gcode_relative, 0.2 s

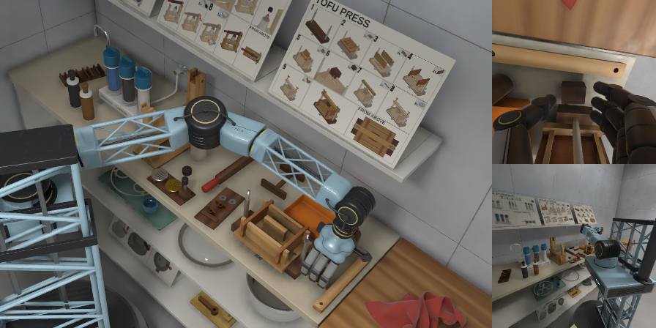R -261 -776 58, 6 10 -99, -59 81 5, 64, tips 0 -45 176, 30 43 178, 0 42 178, -30 43 178. Camera -1097 -152 1422, 66 -27 -70, -30 -95 9

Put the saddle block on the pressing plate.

G91 G1 X-0.5 Y0.5 Z-12.3 A-0.4 B-0.2 C0.5 S63.8
